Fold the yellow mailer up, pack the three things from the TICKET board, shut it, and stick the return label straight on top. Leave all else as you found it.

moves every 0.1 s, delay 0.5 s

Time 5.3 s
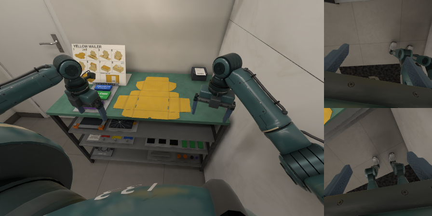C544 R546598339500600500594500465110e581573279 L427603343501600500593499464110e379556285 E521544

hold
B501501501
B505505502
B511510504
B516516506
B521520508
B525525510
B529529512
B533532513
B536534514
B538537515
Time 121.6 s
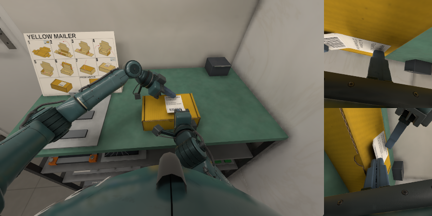C547 R514599337494534594497406534004e569615242 L515600359577564507491500600000e420576301 E503547

R537485503496500500500 L502509464
R534485509493500500525 L502509464e484505490
R530486514491501499500 L502509467
R527487517490501499521 L501509471
R526487518490500499500 L500510480
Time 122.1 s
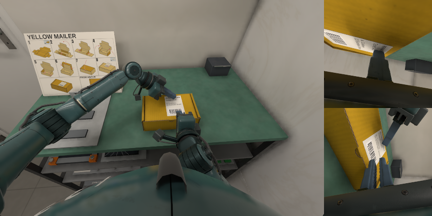C547 R519594329494534594497406534008e574614238 L515601356577563507491499600000e417578299 E503547

R526487518490500499518e503490532 L499510490
R526487517490500499500
R522489515491500499500
R514493510
R505498504498501500500
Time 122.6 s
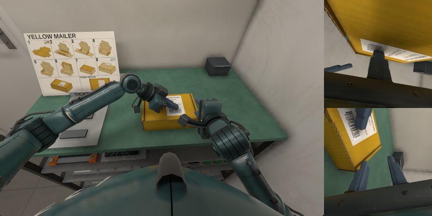C547 R535586335495547588497412547047e580611251 L517601340577563508491499600000e411580295 E503547

R501500501
hold
hold
hold
R500501501
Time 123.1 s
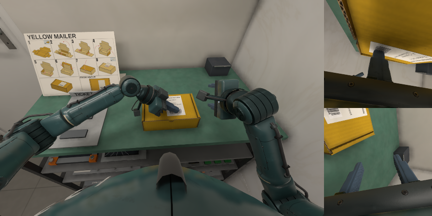C547 R545581341495558581495419558060e581606261 L517601339578563508491499600000e411580295 E503547

R500502502
hold
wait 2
R514493502 L492494499
R527485503 L483480499498500502515
R531482503 L474470499
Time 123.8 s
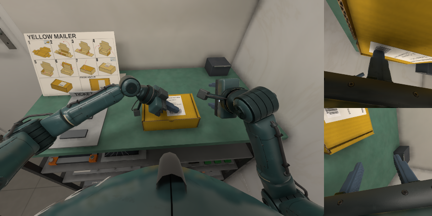C547 R545581342496559581495419558060e581607262 L517601339578563507491499600000e411580295 E503547

R526484501e511493504 L465474498500500501529
R516491501 L458481498
L456485498500501500525
L455488498
L455488498500500500522
L455488498
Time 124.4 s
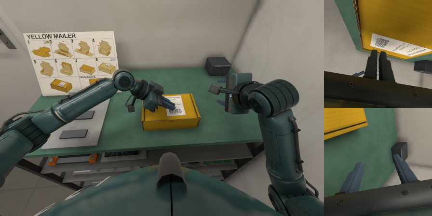C547 R555576343495559581495419558060e587603263 L509593338577564507491500600015e403575293 E503547

L456488498500500500517
R500500500 L460489499
L467491499
L480495500
hold
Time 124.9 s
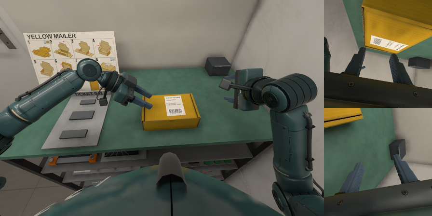C547 R557574343495559581495419558060e588603263 L485586337576564507491500600057e388569282 E503547

L500500500
hold
hold
hold
hold
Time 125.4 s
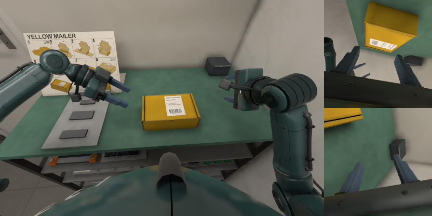C547 R557574343495559581495419558060e588603263 L469581337576564507491500600070e381565275 E503547

R500500499
hold
hold
hold
hold
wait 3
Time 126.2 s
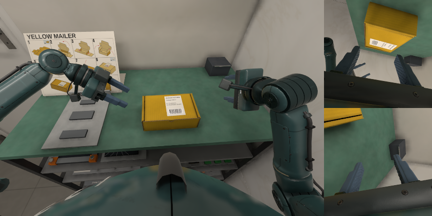C547 R557574342495559581495419558060e588603263 L469581337576564507491500600070e381565276 E503547

hold
hold
hold
hold
hold
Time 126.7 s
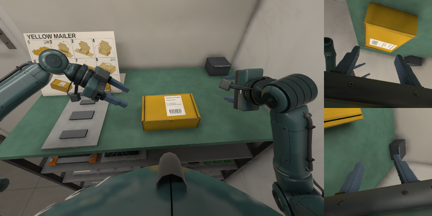C547 R557574342495559581495419559060e588603263 L469581337576564507491500600070e381565276 E503547

hold
hold
hold
hold
hold
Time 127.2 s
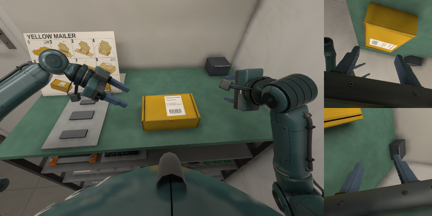C547 R557574342495559581495419559060e588603263 L469581337576564507491500600070e381565276 E503547

done
